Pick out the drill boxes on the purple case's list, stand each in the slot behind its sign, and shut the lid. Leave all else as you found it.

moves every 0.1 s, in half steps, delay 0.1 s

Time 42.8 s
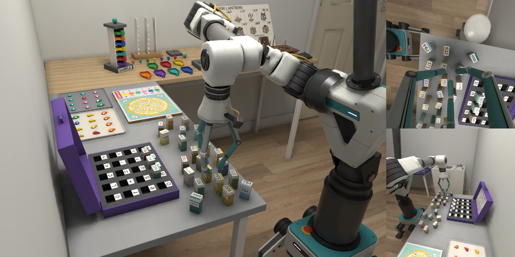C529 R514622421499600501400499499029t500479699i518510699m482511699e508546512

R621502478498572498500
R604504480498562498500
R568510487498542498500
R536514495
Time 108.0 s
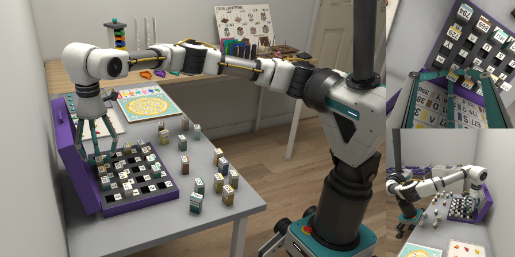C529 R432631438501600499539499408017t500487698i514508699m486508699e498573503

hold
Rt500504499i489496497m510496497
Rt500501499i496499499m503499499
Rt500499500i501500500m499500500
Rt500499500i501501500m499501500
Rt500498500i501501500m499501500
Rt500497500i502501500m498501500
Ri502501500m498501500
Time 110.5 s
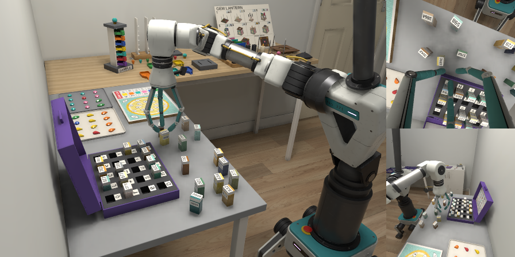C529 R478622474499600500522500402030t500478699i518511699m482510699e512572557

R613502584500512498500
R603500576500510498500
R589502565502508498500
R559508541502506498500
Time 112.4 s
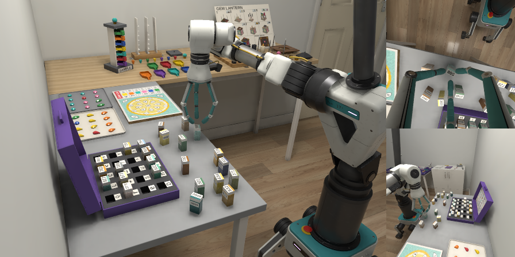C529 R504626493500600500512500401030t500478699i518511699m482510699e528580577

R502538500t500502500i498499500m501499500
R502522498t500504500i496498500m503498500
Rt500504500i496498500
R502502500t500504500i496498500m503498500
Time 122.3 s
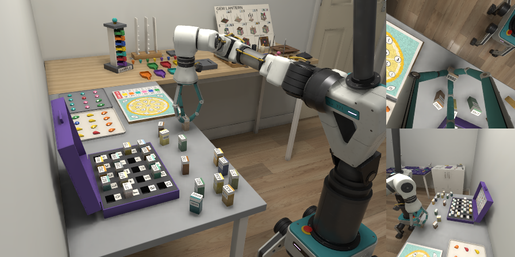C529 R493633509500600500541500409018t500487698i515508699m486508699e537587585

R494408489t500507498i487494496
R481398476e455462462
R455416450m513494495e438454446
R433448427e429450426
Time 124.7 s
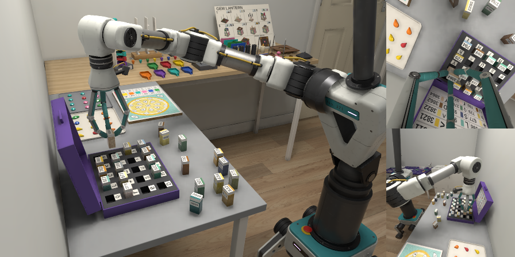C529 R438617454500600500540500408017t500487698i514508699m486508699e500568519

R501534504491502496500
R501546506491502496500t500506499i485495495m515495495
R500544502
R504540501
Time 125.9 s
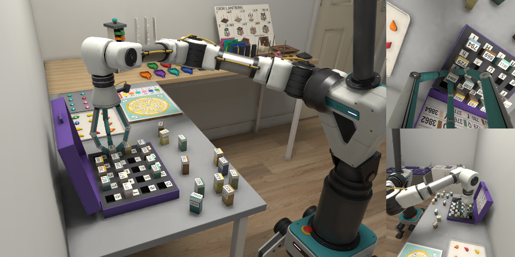C529 R438631454502600495539495408017t500487699i514508699m486508699e499575524

hold
Rt500503499i492497497m508498497
Rt500501500i500500501m500500501
Rt500499500i501500500m499500500
Rt500498500i501501500m499500500
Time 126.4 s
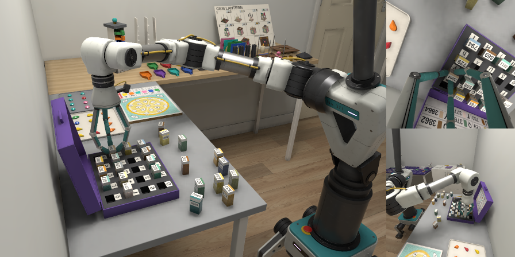C529 R438631454502600495539495408018t500487699i515509699m485508699e499575524

Rt500497500i501501499m499501499
Rt500497500i502501500m498501500
Rt500497500i503502500m497502500
Rt500496500i502501500m498501500
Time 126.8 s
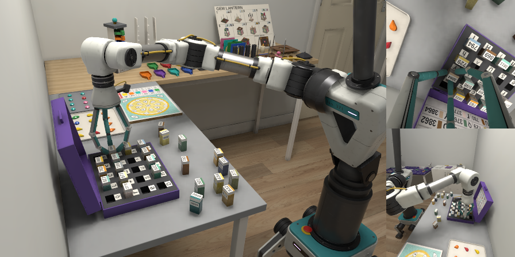C529 R438631454502600495539495408024t500483699i517510699m483509699e499575524

Rt500496500m499501500
hold
R504480501500496500500
R506452501500490500500
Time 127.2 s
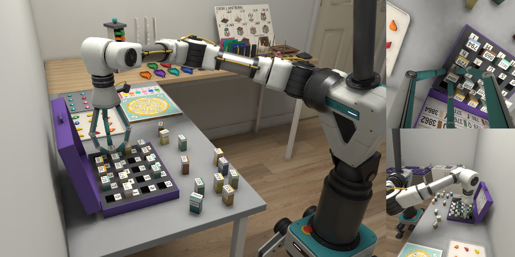C529 R438631454502600495539495408030t500479699i519511699m482510699e499575524

R522434513500480502500
R548438532502466502500
R575460554502456502500e519494575
R590482568502452502500e525504595
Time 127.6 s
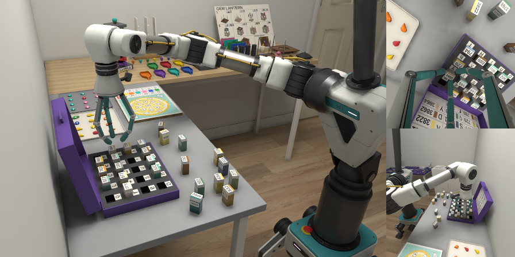C529 R444622459501600496554496416030t500479699i519511699m482510699e501572530

R598496571502450502500e532510603
R599502573504450503500
R599502573504450501500
R602502572504450501500
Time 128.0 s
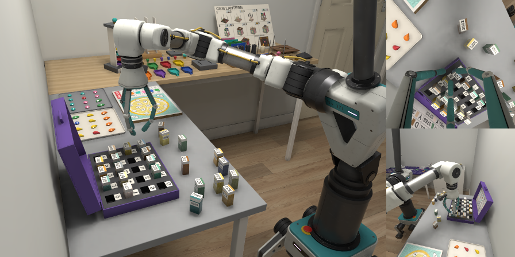C529 R459622471500600498576499435030t500479699i519511699m482510699e507574548

R598504569504450501500
R591504566504454501500
R571506551504464499500
R545512530502478498500
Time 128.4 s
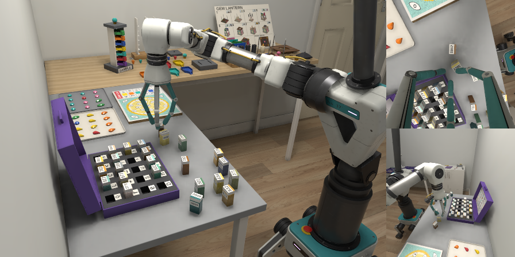C529 R473623481499600499589500455030t500479699i519511699m482511699e513577559

R520512512
R508508502
hold
hold
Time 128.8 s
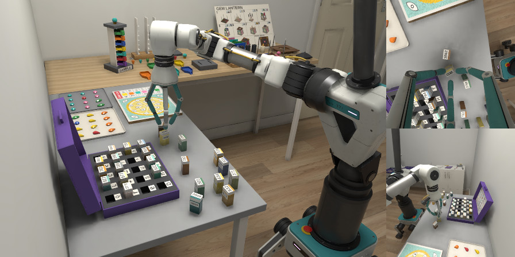C529 R477625484500600500592500461030t500479699i519511699m482510699e516579563

hold
R500518498500502500500
R501538496500504500500e503510507
R501546496
R502538498t500501500i498499500m502499500
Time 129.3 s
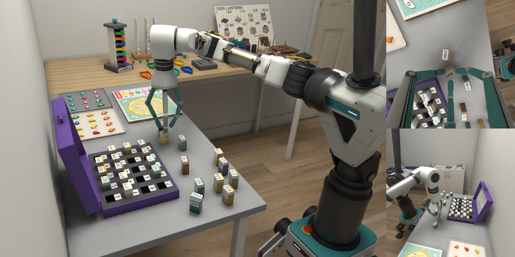C529 R477629484500600500592500460030t500479699i519511699m482510699e516580563

R502522498t500504500i496498500m504498500
hold
R502502498t500504500i497498500m504498500
Rt500500501i499500500m501499500
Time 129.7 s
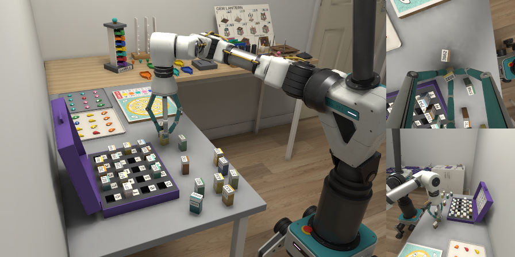C529 R476633483500600500591500459022t500482699i515509699m485509699e516581564

Rt500504499i495497498m506496498
R502496498t500508497i490494497m511493496
Rt500510496i488493496m513492495
Rt500506498i494497498m508494497
hold
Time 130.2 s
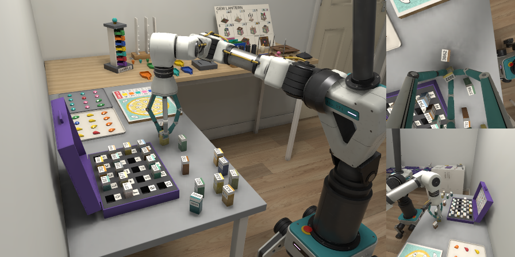C529 R477633483500600500591500459018t500484699i512507698m487509699e516581564

hold
R502464500m507493497
R502434498500502500500
R499410494500520500500
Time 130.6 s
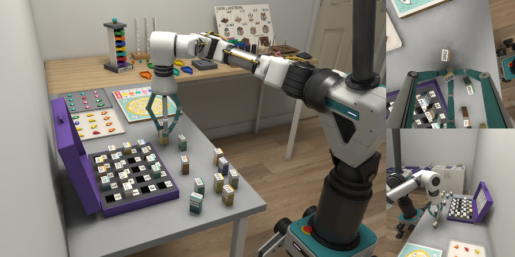C529 R476629483500600500591500459018t500483699i512507698m486508699e516580563

R497410485500538500500
R487426473500560500500e481464461
R480446459502570500500e477468454
R472468447502578500500e472472445
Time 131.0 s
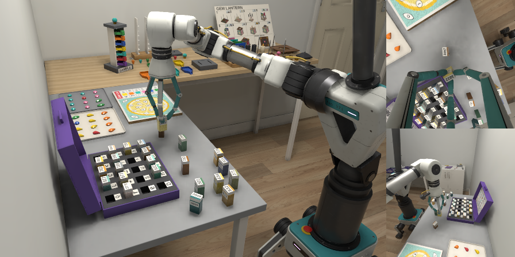C529 R474616480500600500576500435018t500483699i512507698m486508699e513574558

R467484440502580500500e470478439
R466494436500580500500e473480441
R466496436500580502500
R466498436500580502500
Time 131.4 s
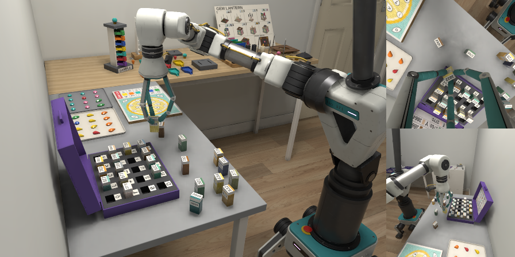C529 R469615471501600500545500411018t500483699i512507698m486508699e509571550

R466498436500580502500
R464498436500580502500
R466498436500580502500e481484435
R466498436500580502500
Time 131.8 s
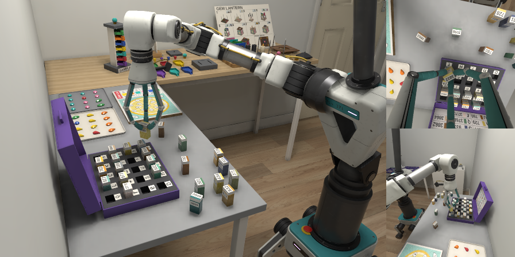C529 R463615461500600500500500400018t500483699i512507698m486508699e505568540

R466498436500580500500
R466498436500578500500
R468500438500574502500
R478506457500552502500
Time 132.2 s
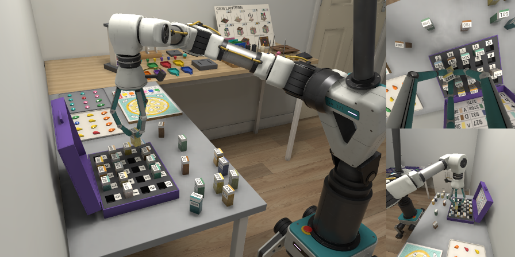C529 R457615450501600501456501410018t500483699i512507698m486508699e502565528

R490510478
R499510494500510502500
hold
Ri495496498m507492497
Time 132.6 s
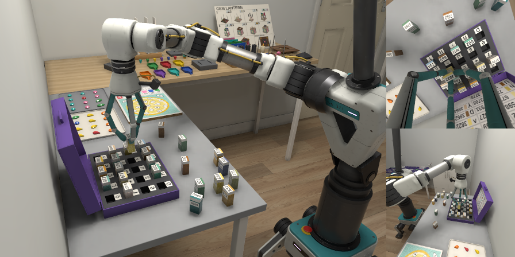C529 R454617446500600501441500420018t500483699i512507698m486508699e501565522

hold
hold
R504514499498500502500e499506506
R504532499495502503500
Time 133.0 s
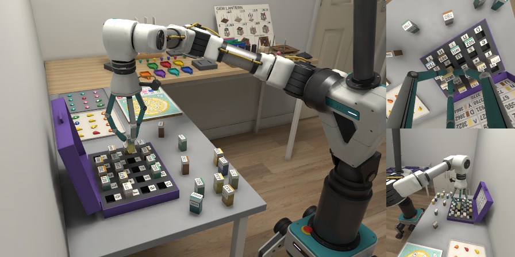C529 R454617446500600500441500420019t500483699i512507698m486508699e501565523

R504544499
R504546499
R502542498500500502500
R502538498
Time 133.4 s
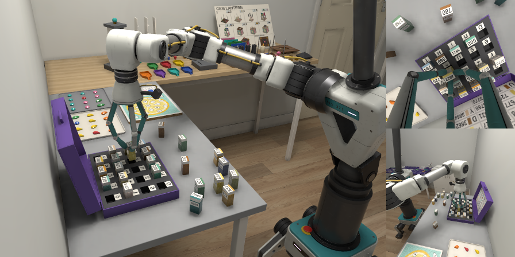C529 R454624446498600498440498420019t500483699i512507698m486508699e501568525

R502534498
R504528499
R504518499
hold
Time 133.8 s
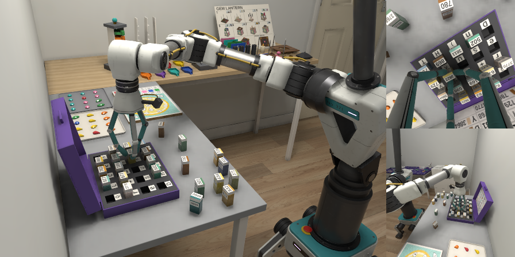C529 R454630445498600499440498420019t500483699i512507698m486508699e500571526

R502500500
hold
Ri496497499
hold
Rt500503499i498498499m504496498
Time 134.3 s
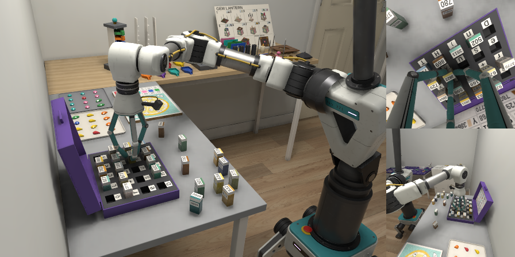C529 R454631446498600498440497420019t500483699i512507698m486508699e500571527

Rt500499500i500500499m500499500
Ri501501500m499500500
Rt500499500i501501500m499501500
Rt500498500i502501500m498501500
Ri502501500m498501500
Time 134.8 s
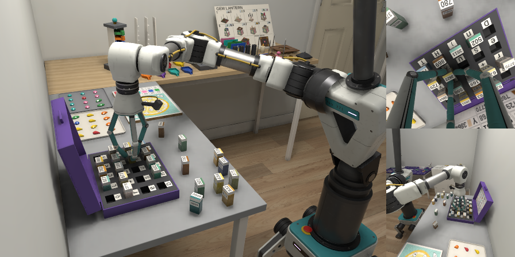C529 R454631446498600498440498420022t500481699i513508698m485509699e500571527

Ri502501500m498501500
Ri503502501m498501500
R504482501500502500500t500499500
R504454501500504500500i502501501e504480493
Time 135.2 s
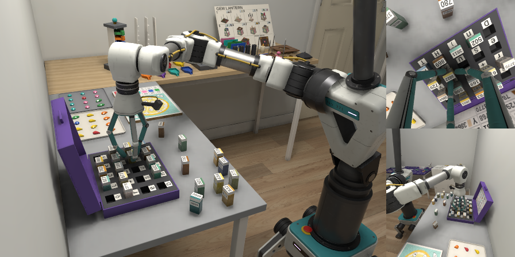C529 R454631446498600498440498420028t500479699i517510699m482510699e500572527

R512436521500510500500i501501500
R523438556500518500500i501501500
R536460593500526498500
R543482617500528498500
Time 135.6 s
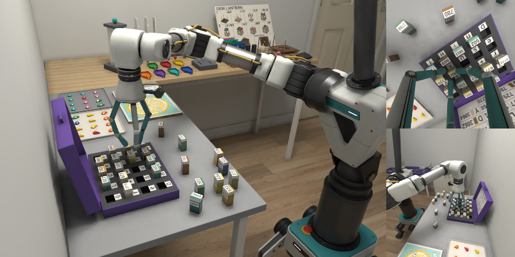C529 R456622451498600499435498424030t500479699i518511699m481510699e502568529

R548496626500530498500
R549502628502530498500e546518614
R549502628503530496500
R549502628503530496500
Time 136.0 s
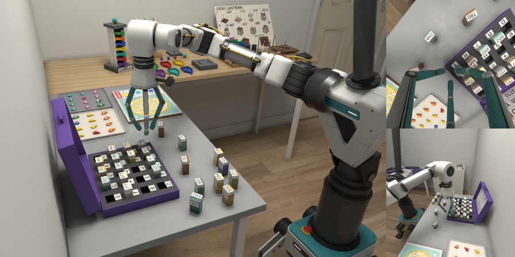C529 R464622474498600499421498438030t500479699i518511699m481510699e511571553

R546502622501528496500
R543502609500524498500
R533506580502518498500
R519512545
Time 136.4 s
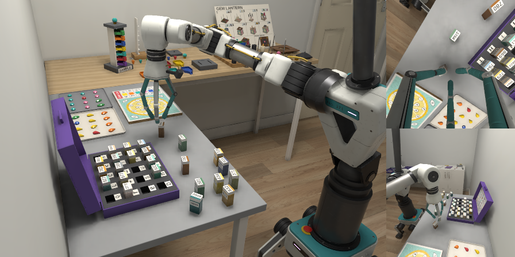C529 R471623492499600499414499449030t500479699i518511699m481510699e518575565

R509512516
R504508503
hold
hold
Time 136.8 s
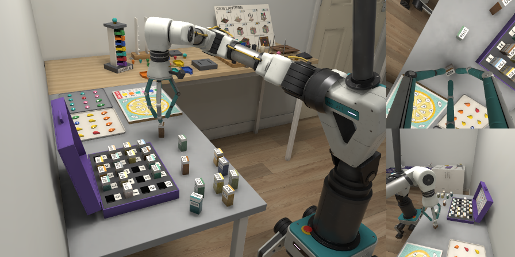C529 R472625495500600500412500452030t500479699i518511699m481510699e521577570

hold
R504520499
R504538499500502500500
R504546501
R502538500t500501500i498499500m502499500
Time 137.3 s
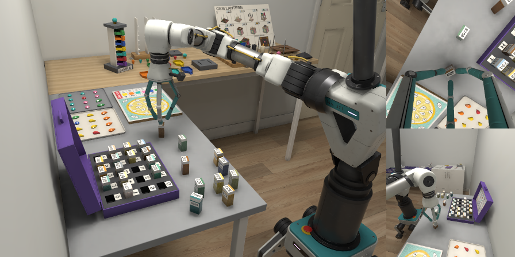C529 R473628496500600500412500452030t500479699i518511699m481510699e521578570

R504522501t500504500i496498500m504498500
R502510498m504498500
R502502498t500504500i496498500m504498500
Rt500500501i500499500m501500500
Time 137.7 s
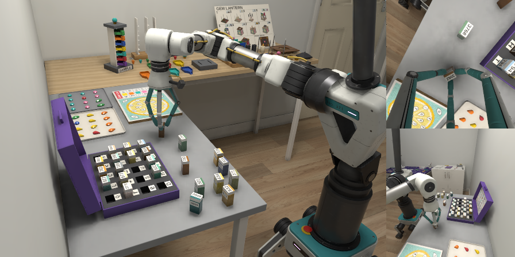C529 R473633496500600500412500453023t500482699i515509699m484509700e522580571

Rt500503499i495497498m506496498
R502490498t500507497i490494496m511493495
R502466498t500509497i489494496m512492495e499484496
R503436496
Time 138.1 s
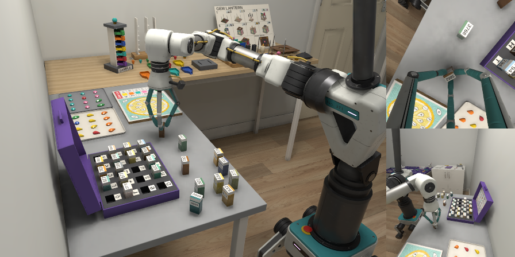C529 R473633496500600500412500453020t500483699i514508699m486508699e522580571

R503406484500496500500
R507396467500490500500
R508416430500484500500i490495497m511492496
R513448398500482500500t500509497i489495496
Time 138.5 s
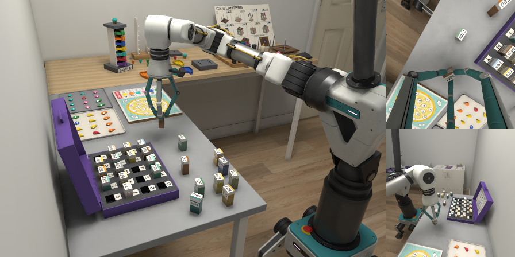C529 R473621494500600500413500451019t500483699i513507698m486508699e520575568

R515476377500480500500e452462417
R515492366500480500500i490494496m512492495e453466411
R515496366500480500500e456466405
R515498366500480500500
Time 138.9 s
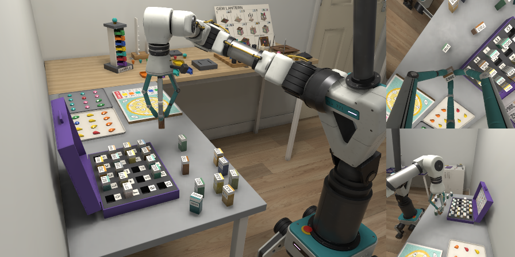C529 R474615476500600500419500442019t500484698i513508698m486508699e513568555

R515498366500480500500
R515500366498478500500
R515498366498478502500
R515498366498480502500e476484389
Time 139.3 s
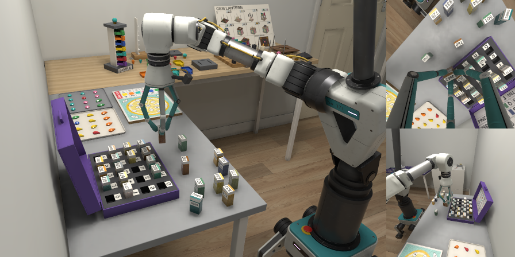C529 R476615453501600501426501433019t500484698i513508698m486508699e506563537

R515498366498480502500
R515498368500480500500m512491495
R514498380500482500500
R513500398500484502500
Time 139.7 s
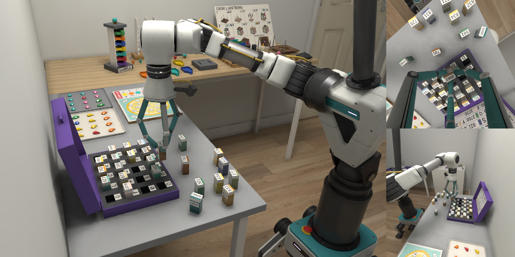C529 R478615431500600500435501424019t500484698i513507698m486508699e502560518

R509506435498490502500
R506510469
R504510491
hold
